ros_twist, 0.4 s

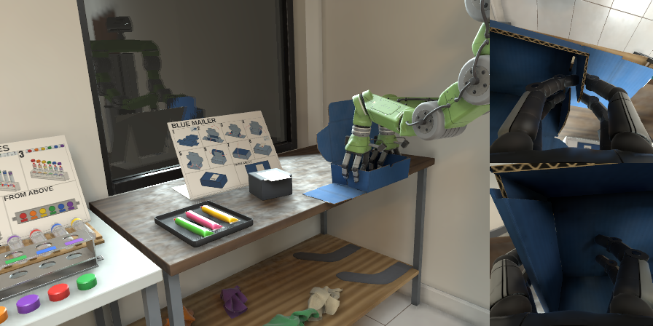R 557 -184 18, 4 -2 -100, 8 100 -2, 77, tips 18 -50 147, 18 43 145, -18 49 146, -18 -50 147. L 546 35 52, 15 2 -99, -18 98 0, 0, tips 19 18 148, 18 5 136, -18 -18 147, -18 18 146. Base. Camera -193 1085 426, 77 -59 -24, -62 -78 -7

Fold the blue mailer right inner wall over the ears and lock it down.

right_twist: {linear: {x: 0.025, y: 0.003, z: 0.000}, angular: {x: -0.01, y: 0.00, z: 0.13}}
right_gripper: {position: 0.090}
right_thumb: {thumb_x: 0.000, thumb_y: 0.000, thumb_z: 0.000}
right_index: {index_x: 0.000, index_y: 0.012, index_z: 0.002}
right_middle: {middle_x: 0.000, middle_y: 0.003, middle_z: 0.002}
right_ring: {ring_x: 0.000, ring_y: 0.000, ring_z: 0.000}
left_twist: {linear: {x: -0.004, y: -0.006, z: -0.002}, angular: {x: 0.00, y: 0.00, z: 0.00}}
left_gripper: {position: 0.000}
left_thumb: {thumb_x: 0.000, thumb_y: 0.000, thumb_z: 0.000}
left_index: {index_x: 0.000, index_y: 0.000, index_z: 0.000}
left_middle: {middle_x: 0.000, middle_y: 0.000, middle_z: 0.000}
left_ring: {ring_x: 0.000, ring_y: 0.000, ring_z: 0.000}
cmd_vel: {linear: {x: 0.000, y: 0.000}, angular: {z: 0.000}}
